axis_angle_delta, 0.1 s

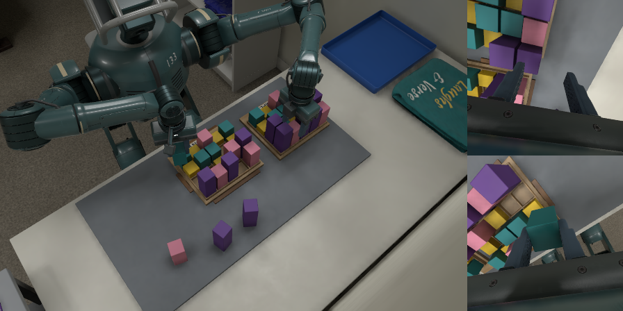R 331 -43 174, 0 -1 -100, -33 -95 1, 37. L 431 282 173, 0 0 -100, 99 11 0, 57. Base. Camera 900 -227 1075, -45 29 -85, 53 85 1

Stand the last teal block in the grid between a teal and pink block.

right position: 1.4 2.7 0.9; rotation: 0.05 -0.02 1.00 8.9; gripper: 0.0
left position: 0.0 0.0 0.0
base: 0.0 0.0 0.0
